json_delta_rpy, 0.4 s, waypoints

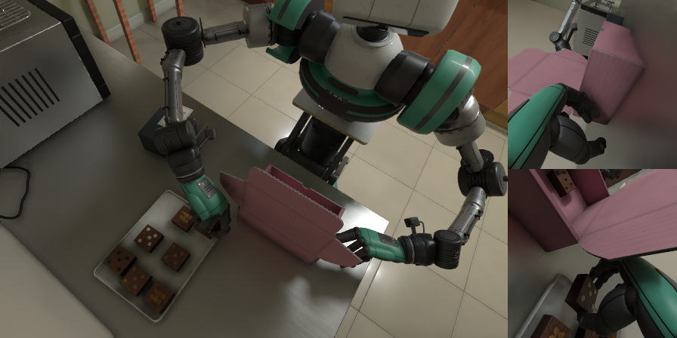R 593 -67 965, 40 4 -92, -8 100 0, 42, tips 15 19 124, 24 77 125, 6 74 125, -10 42 58, -22 41 52. L 460 223 935, 63 -33 -70, -4 89 -46, 30, tips 15 -24 124, 24 -69 125, 6 -69 125, -10 -40 66, -22 -39 60. Base. Camera 731 106 1586, -45 -24 -86, -58 81 8

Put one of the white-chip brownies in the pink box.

{"right": {"position": {"x": 1.1, "y": -8.3, "z": 3.1}, "grip": 0.28, "thumb": {"thumb_x": 0.9, "thumb_y": 6.7, "thumb_z": -0.9}, "index": {"index_x": -0.7, "index_y": -3.8, "index_z": 0.0}, "middle": {"middle_x": 0.0, "middle_y": -1.3, "middle_z": -0.4}, "ring": {"ring_x": -0.2, "ring_y": 0.2, "ring_z": -0.3}, "little": {"little_x": 0.4, "little_y": 0.0, "little_z": 0.0}}, "left": {"position": {"x": -0.1, "y": 0.0, "z": 0.0}, "thumb": {"thumb_x": -0.1, "thumb_y": -0.1, "thumb_z": 0.0}, "index": {"index_x": 0.0, "index_y": 0.1, "index_z": 0.0}, "middle": {"middle_x": 0.0, "middle_y": 0.1, "middle_z": 0.0}, "ring": {"ring_x": 0.0, "ring_y": -0.2, "ring_z": -0.4}, "little": {"little_x": 0.2, "little_y": 0.0, "little_z": 0.1}}, "base": {"forward": 0.1, "left": 0.1, "turn_left": 0.0}}
